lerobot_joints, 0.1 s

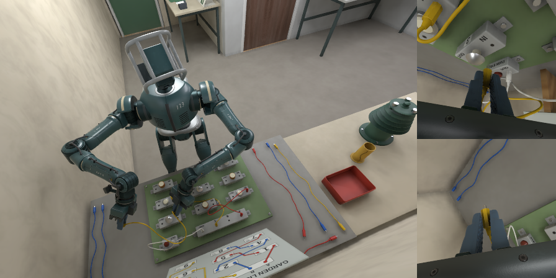R joints 106 36 -99 91 65 -95 -17, 589 -248 234, 45 -42 -79, -80 22 -57, 12. L joints 85 22 -93 92 67 -47 28, 548 -54 111, 42 -51 -75, 77 64 0, 12. Torso joints 368. Base. Camera 827 131 1005, -59 4 -80, 18 98 -9
{"right_j1.pos": 105.7, "right_j2.pos": 35.6, "right_j3.pos": -98.8, "right_j4.pos": 90.6, "right_j5.pos": 65.2, "right_j6.pos": -94.7, "right_j7.pos": -17.2, "right_grip.pos": 11, "left_j1.pos": 84.8, "left_j2.pos": 22.0, "left_j3.pos": -93.2, "left_j4.pos": 92.3, "left_j5.pos": 66.9, "left_j6.pos": -47.4, "left_j7.pos": 27.8, "left_grip.pos": 11, "t1.pos": 368.3, "forward.pos": 0.0, "left.pos": 0.0, "turn_left.pos": 0.0}

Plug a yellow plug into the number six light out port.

{"right_j1.pos": 104.9, "right_j2.pos": 40.1, "right_j3.pos": -92.9, "right_j4.pos": 102.1, "right_j5.pos": 67.1, "right_j6.pos": -95.9, "right_j7.pos": 3.3, "right_grip.pos": 0, "left_j1.pos": 82.2, "left_j2.pos": 22.0, "left_j3.pos": -93.8, "left_j4.pos": 91.4, "left_j5.pos": 65.2, "left_j6.pos": -45.0, "left_j7.pos": 27.0, "left_grip.pos": 0, "t1.pos": 368.3, "forward.pos": 0.0, "left.pos": 0.0, "turn_left.pos": 0.0}
